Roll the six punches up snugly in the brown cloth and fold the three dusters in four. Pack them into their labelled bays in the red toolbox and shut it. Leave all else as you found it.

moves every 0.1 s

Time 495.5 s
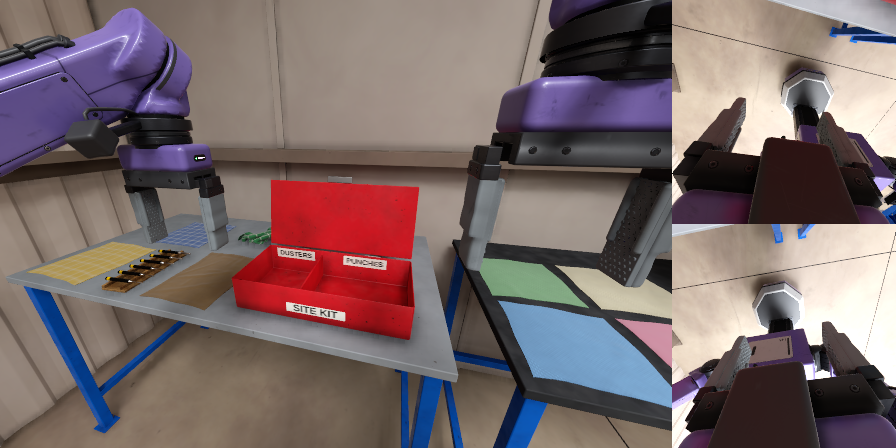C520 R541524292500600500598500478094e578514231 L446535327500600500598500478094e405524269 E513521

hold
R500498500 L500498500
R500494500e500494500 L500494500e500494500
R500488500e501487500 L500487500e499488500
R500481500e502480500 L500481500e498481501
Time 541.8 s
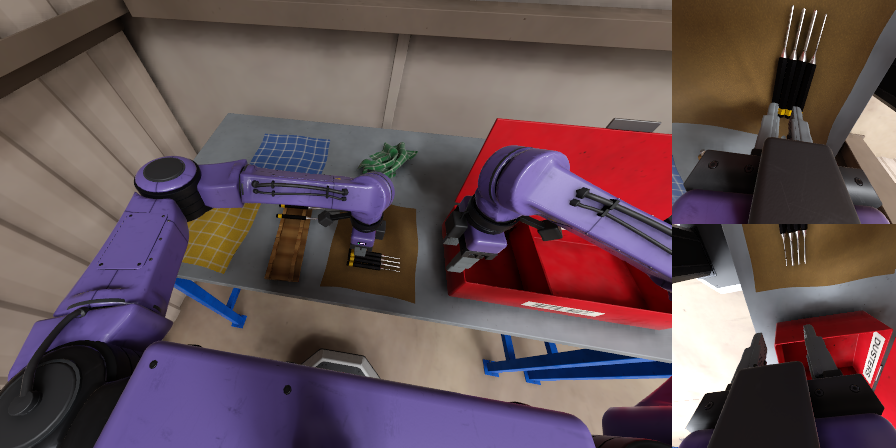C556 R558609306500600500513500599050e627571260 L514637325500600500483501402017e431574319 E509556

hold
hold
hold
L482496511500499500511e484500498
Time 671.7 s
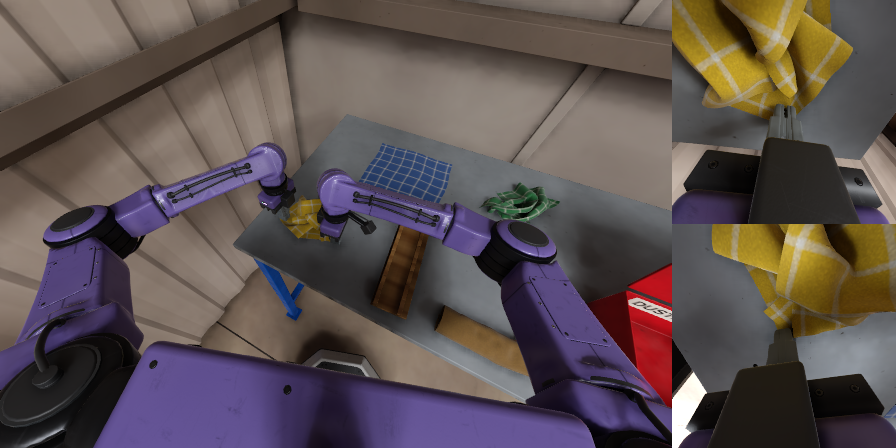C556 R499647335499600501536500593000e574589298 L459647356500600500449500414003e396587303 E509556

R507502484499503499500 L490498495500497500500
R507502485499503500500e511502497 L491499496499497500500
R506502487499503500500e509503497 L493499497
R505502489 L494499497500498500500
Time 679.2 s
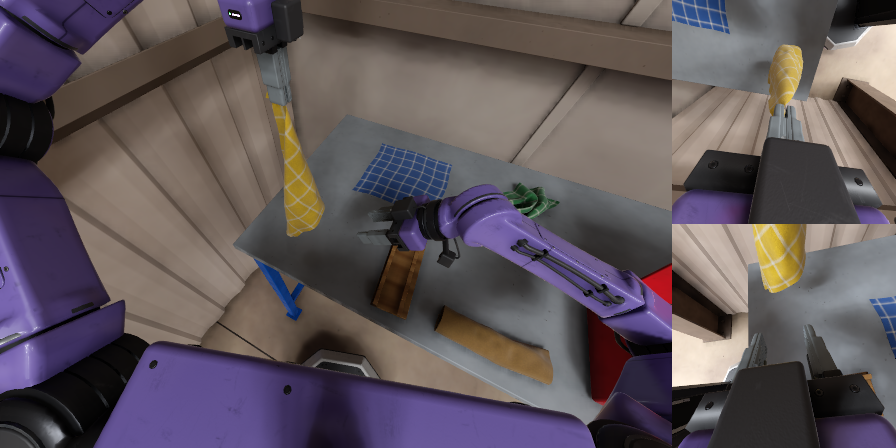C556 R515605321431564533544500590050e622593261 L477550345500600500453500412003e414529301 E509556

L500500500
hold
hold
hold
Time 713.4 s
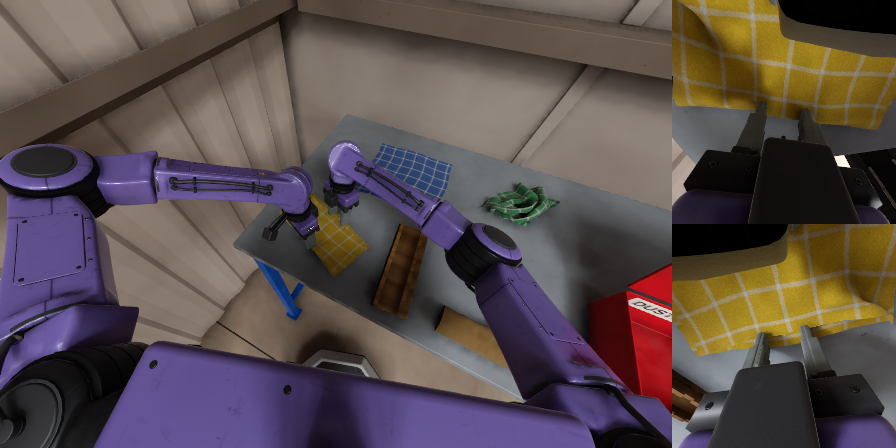C556 R501646355493600495437500577042e563593298 L478646337503600502563500422043e402561309 E509556

R500506500 L500507500e501504501
R500504500 L500505500
hold
hold
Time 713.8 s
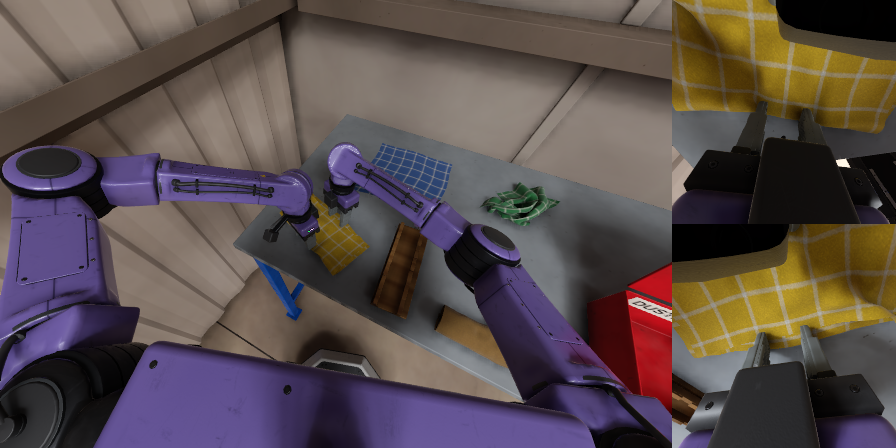C556 R501647356493600495437500578042e562593298 L478647337503600503563500422043e403562309 E509556

R500503500499500500497 L500501500499500500497
hold
R500503500500500500497 L500501500499500500497
hold
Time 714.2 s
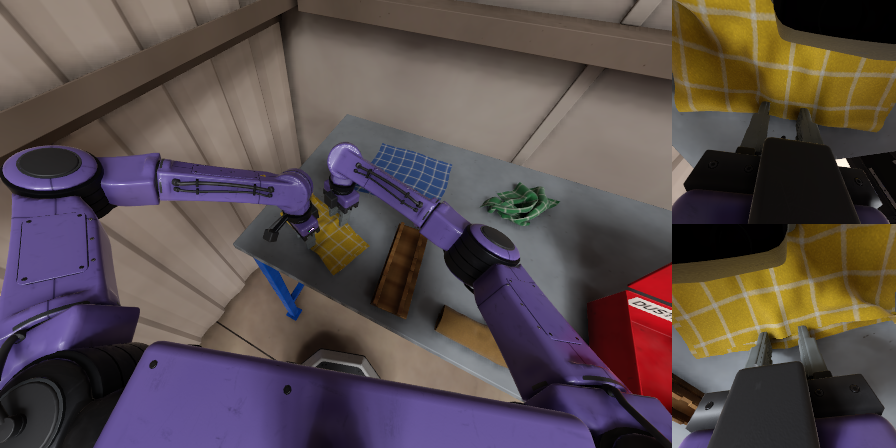C556 R501647356494600495437500577036e562593298 L478647337503600502563500422037e403562309 E509556

R501503500500500500497 L500501500500500500497
hold
R500503500499500500497 L500501501500500500497
hold
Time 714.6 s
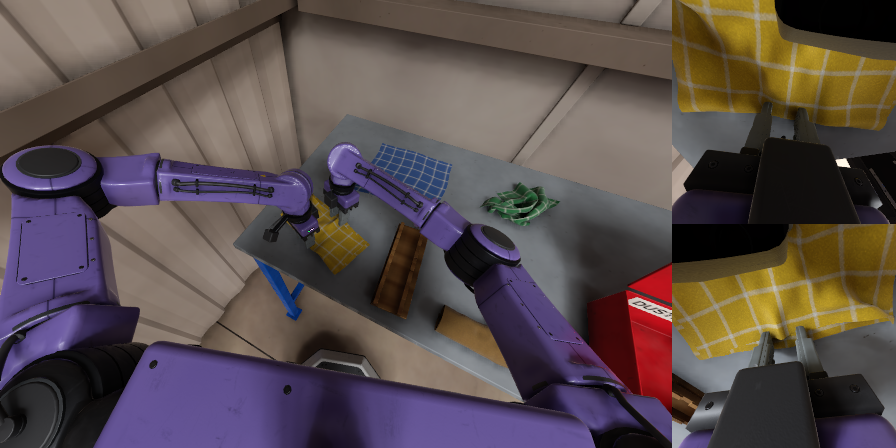C556 R501647356494600495437500577031e562593298 L478647337503600503563500422031e403561309 E509556

R500503500500500501497 L500501501500500500497
hold
R500503500500500500497 L500501500500499500497
R500503500499500500500
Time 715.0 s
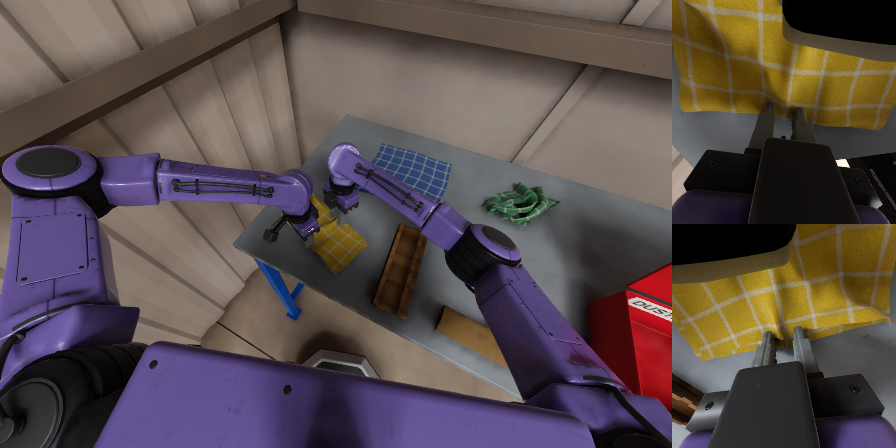C556 R500647356494600495437500577026e562593298 L478647337503600503563500423026e403561309 E509556

R500503500499500500497 L500501500499500500497
hold
R500503500500500500497 L500501500499500500497
L500501500500500500500
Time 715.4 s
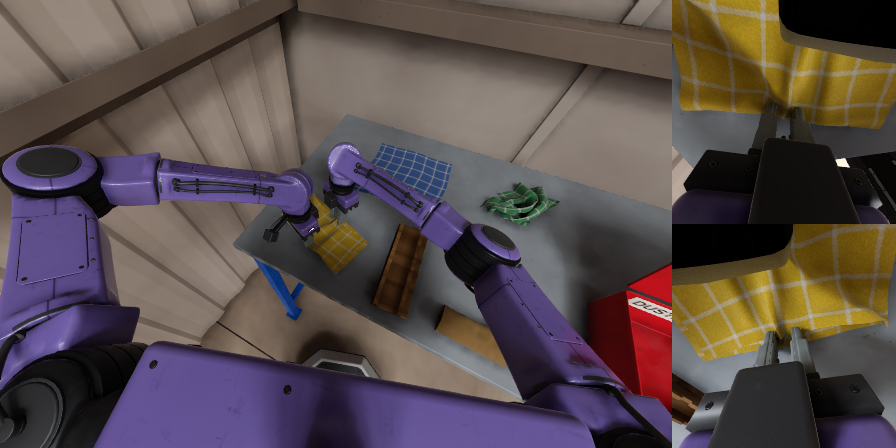C556 R500647356494600495437500577020e562593298 L478647337503600502563500422021e403561309 E509556

R501503500500500500497 L500501501500500500497
hold
R501503501499500500497 L500501501500500500497
hold
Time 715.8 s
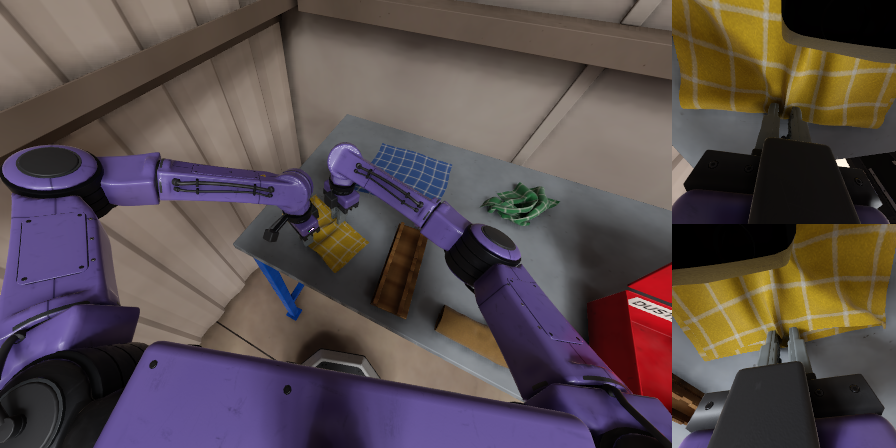C556 R501647356493600495437500577015e562593298 L478647337503600502563500422016e403561309 E509556

R500503501499500500497 L500501500500500500497
hold
R500503500500500500497 L500501501500500500497
hold
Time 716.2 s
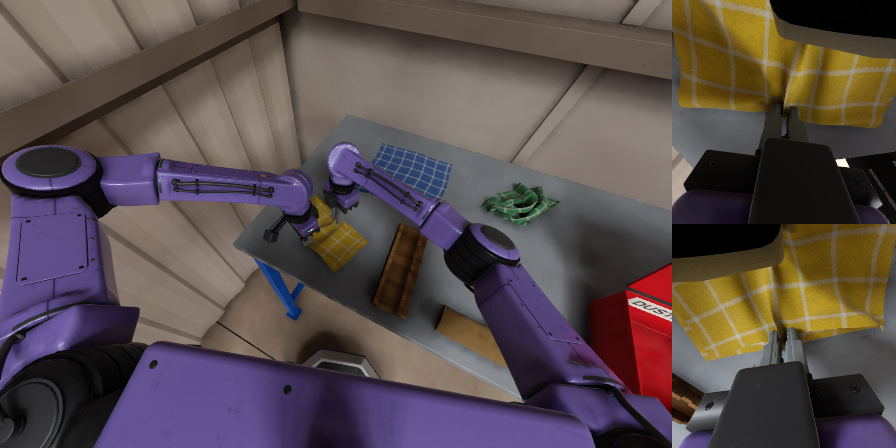C556 R501647356493600495437500577010e562593298 L478647337503600503563500422011e403561309 E509556

R501503500500500500497 L500501501500500500497
hold
R501503500500500500497
hold
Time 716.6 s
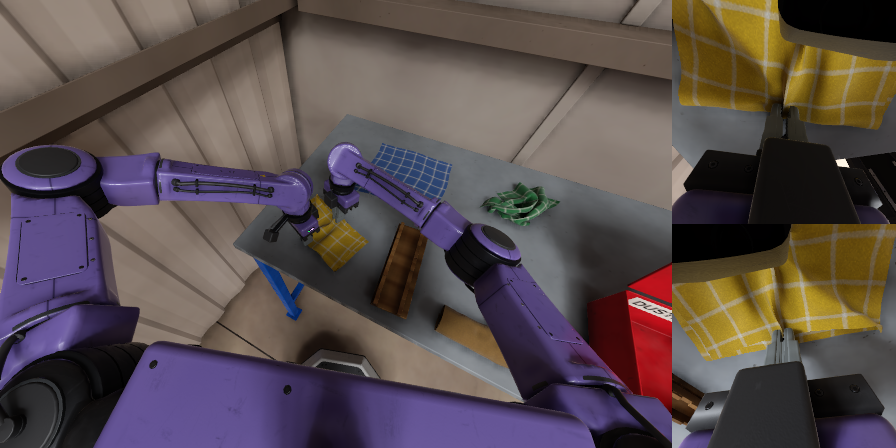C556 R501647356493600495437500577003e562593298 L478647337503600503563500422010e403561309 E509556

hold
hold
R501502500499500500497 L500500500500500500497
R501501500
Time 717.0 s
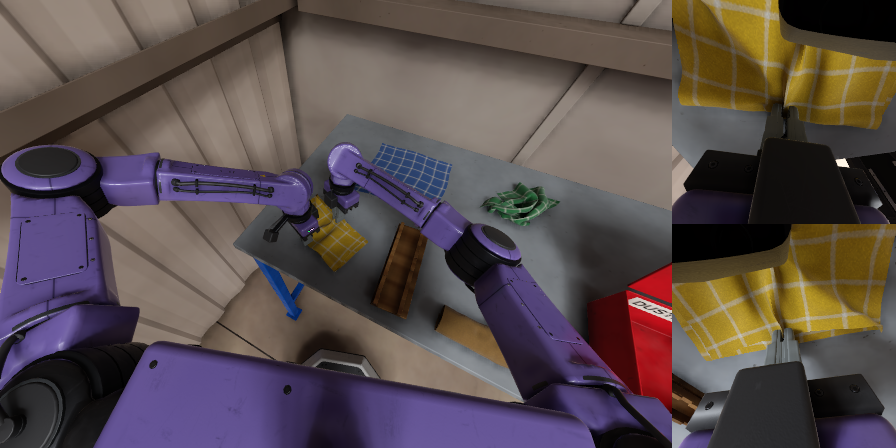C556 R501647356493600495437500577002e563593298 L478647337503600503563500422008e403561309 E509556

hold
R500500500500500500504 L500500501
L500500500499500501497
hold
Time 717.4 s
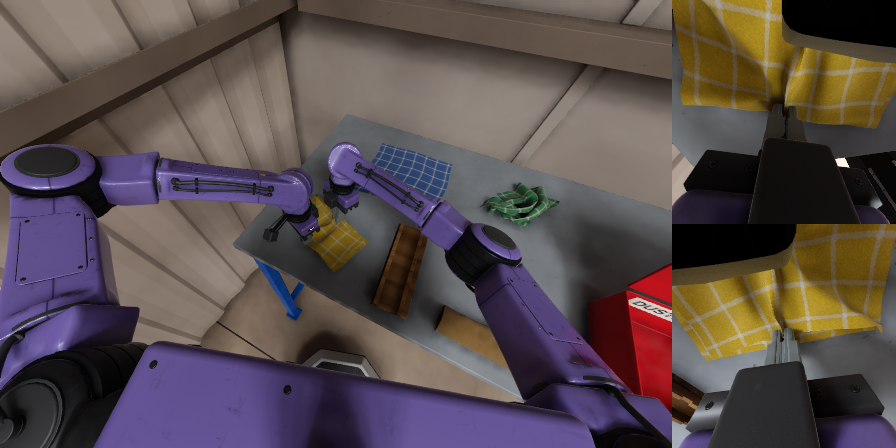C556 R501647355493600495437500577003e563593298 L478647337503600502563500422007e403561309 E509556

hold
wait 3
R500499501 L499500501
R500497502 L499498501
R499493502e497499500 L498494502
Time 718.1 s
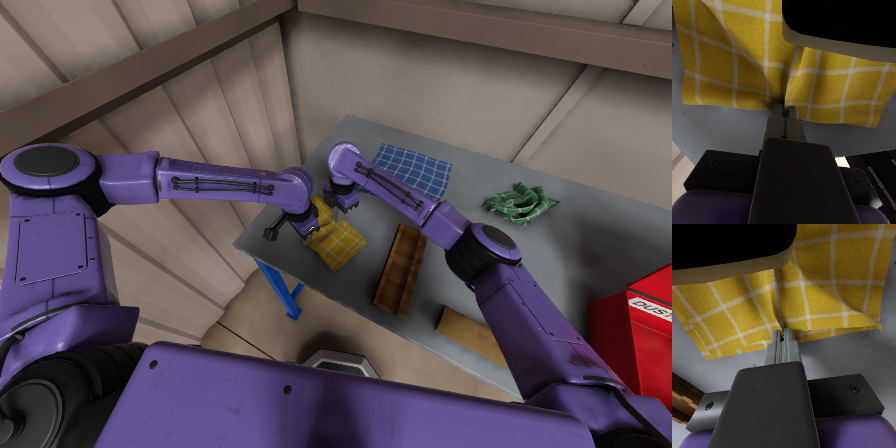C556 R500647356493600494437500577003e562592298 L477646337502600502563500422006e403561309 E509556

R498489503 L498490503
R496484504 L497485505
R496481506501500499500 L496481506501500500497e493495495
R495478506 L495478506
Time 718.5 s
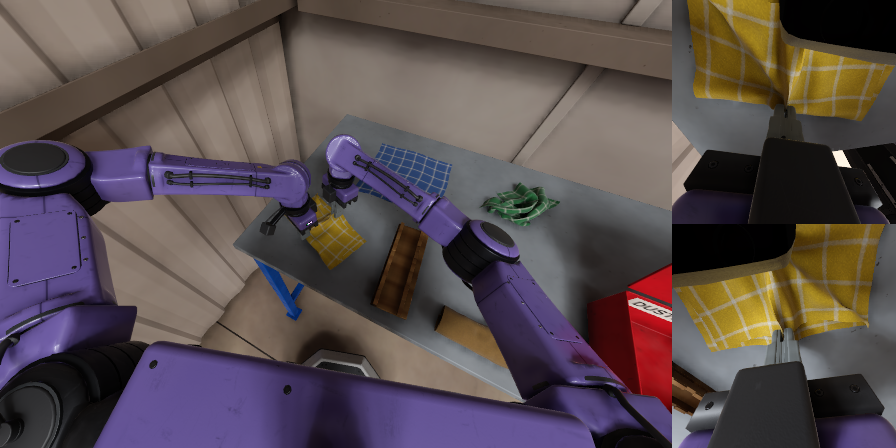C556 R499642357493600495437500577003e560590299 L476642338502600502563500422003e401559308 E509556

R495479505 L495478505
R496481505 L496481505500500500504
R497485504 L497485504
R498489503 L498490503
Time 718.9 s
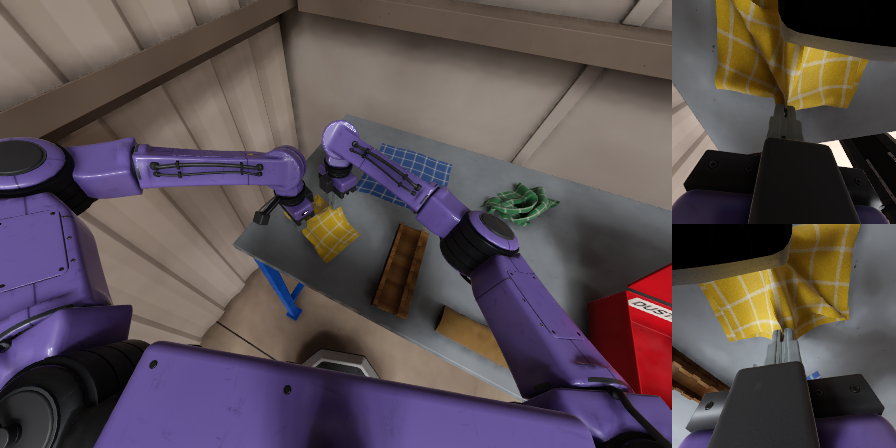C556 R498634359494600495437500577003e558585300 L475634340503600503563500422002e400556306 E509556

R499493502500500499500 L499493502
hold
hold
R500500500
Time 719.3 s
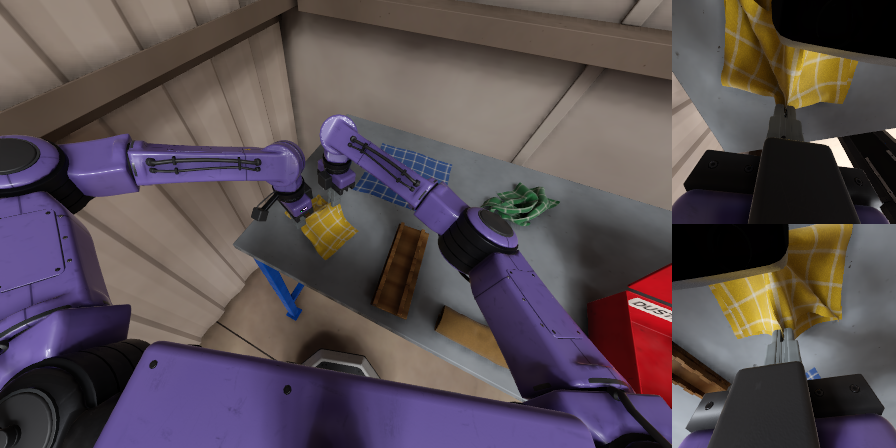C556 R498633359495600495437500577003e557584300 L475633341503600503563500422002e399555306 E509556

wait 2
R500498500 L499498500
R499496501 L498496501
R497492503e494498499 L497492503
R496489505 L496489505
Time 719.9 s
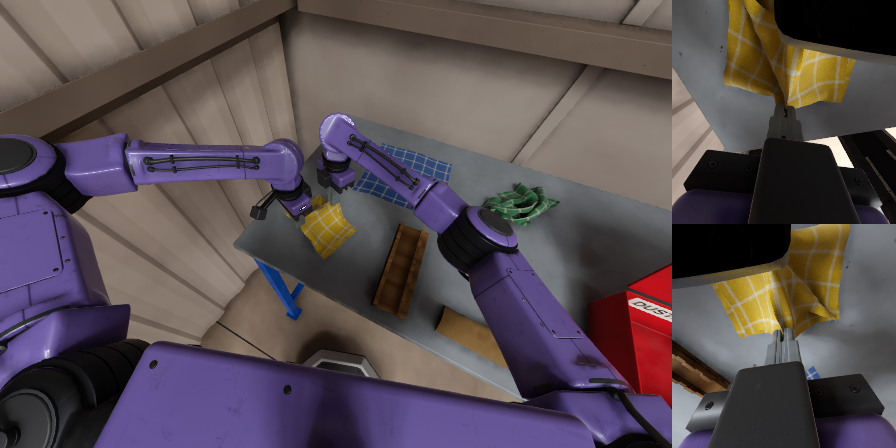C556 R497631360495600495437500577003e556583300 L474631341503600503563500422002e399555305 E509556

R494485507 L494484507
R493481509 L493481508
R492478510501500500500 L492478509
R492477510 L492478510e496496496
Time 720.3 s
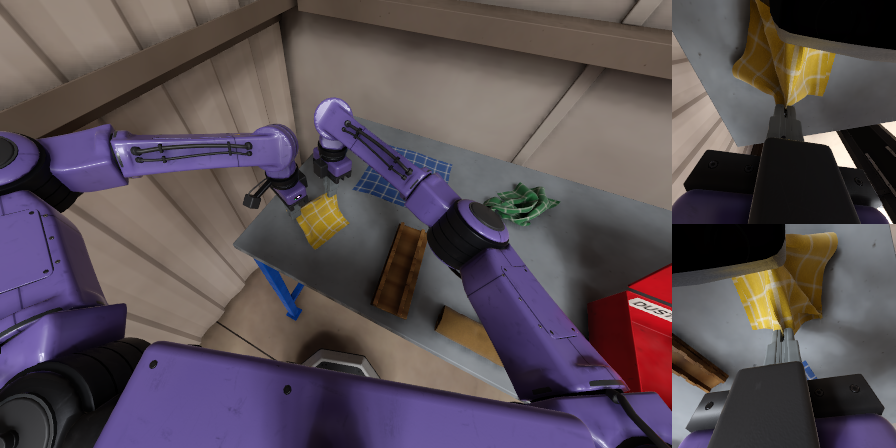C556 R495626362495600495437501577003e549578300 L472626344503600503563500422002e398552304 E509556

R492477510 L492478510
R491479509 L492479510
R491485505499499500500e469474492 L493481508e500495498
R494486505500500500500e474475490 L494484507
